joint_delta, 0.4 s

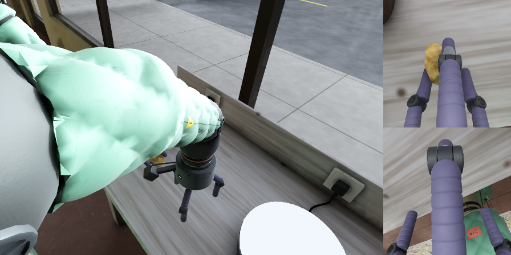R joints -10 23 17 94 -25 52 27, 524 -127 128, 0 0 -100, 0 -100 0, 102. L joints -13 11 43 96 -82 20 105, 553 67 75, 48 -7 -87, 28 -93 23, 42. Torso joints 85. Camera 297 -342 622, 53 55 -65, 75 -65 6

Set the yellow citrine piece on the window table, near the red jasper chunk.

R500500500499500500500501 L539326684541333485641491
